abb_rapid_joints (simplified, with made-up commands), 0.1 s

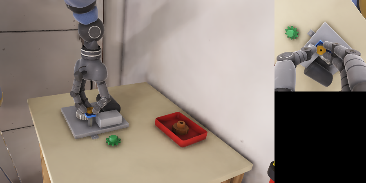R joints 132 30 -119 137 -60 20 48, 509 -97 941, -1 1 -100, -82 57 1, 15, tips 0 -20 175, 15 16 178, -15 17 178. Torso joints 558. Camera 486 -862 1371, 21 88 -43, 98 -19 8
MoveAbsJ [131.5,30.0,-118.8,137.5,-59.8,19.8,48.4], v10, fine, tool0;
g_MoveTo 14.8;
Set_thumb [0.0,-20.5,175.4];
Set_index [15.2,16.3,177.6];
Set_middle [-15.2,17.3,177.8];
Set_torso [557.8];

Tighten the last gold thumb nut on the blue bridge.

MoveAbsJ [131.3,30.1,-118.3,137.4,-60.4,20.1,72.8], v20, fine, tool0;
g_MoveTo 0.5;
Set_thumb [0.0,-8.8,170.9];
Set_index [15.2,6.1,173.6];
Set_middle [-15.2,7.2,174.3];
